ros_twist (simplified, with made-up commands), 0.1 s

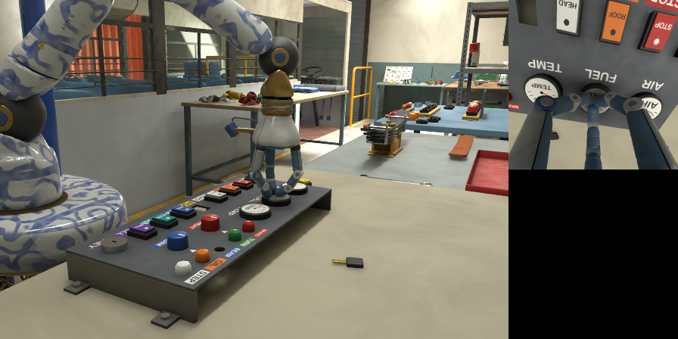R 482 237 71, 0 -2 -100, 34 94 -2, 8, tips 0 -16 143, 8 5 141, -8 5 142. Base. Camera 847 -512 322, -47 85 -24, 88 48 1

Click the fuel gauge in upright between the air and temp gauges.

twist: {linear: {x: -0.015, y: 0.098, z: 0.080}, angular: {x: 0.02, y: -0.03, z: -0.13}}
gripper: {position: 0.008}
thumb: {thumb_x: 0.000, thumb_y: -0.015, thumb_z: 0.004}
index: {index_x: 0.025, index_y: 0.017, index_z: 0.016}
middle: {middle_x: -0.022, middle_y: 0.012, middle_z: 0.011}
cmd_vel: {linear: {x: 0.003, y: 0.003}, angular: {z: 0.00}}
